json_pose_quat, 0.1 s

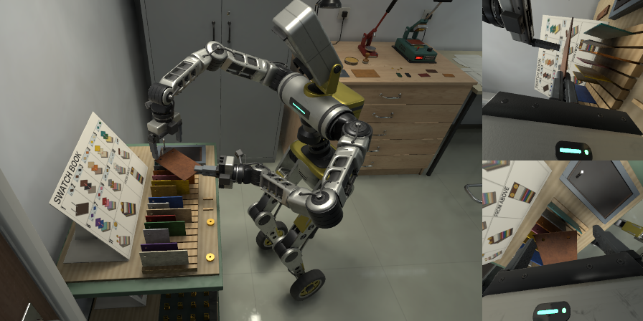R 564 -129 179, 0 0 -100, -87 -49 0, 110. L 504 1 152, 84 -54 0, 0 0 -100, 2. Base. Camera 801 786 915, -39 -65 -65, -88 47 5
{"right": {"position": [0.564, -0.129, 0.179], "rotation": [0.002, 0.863, -0.506, -0.001], "gripper": 0.110}, "left": {"position": [0.504, 0.001, 0.152], "rotation": [0.336, -0.340, 0.620, -0.622], "gripper": 0.002}, "base": [0.000, 0.000, 0.000]}

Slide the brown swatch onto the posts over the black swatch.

{"right": {"position": [0.569, -0.106, 0.167], "rotation": [0.000, 0.831, -0.556, -0.002]}, "left": {"position": [0.504, 0.000, 0.152], "rotation": [0.337, -0.339, 0.621, -0.621], "gripper": 0.000}}
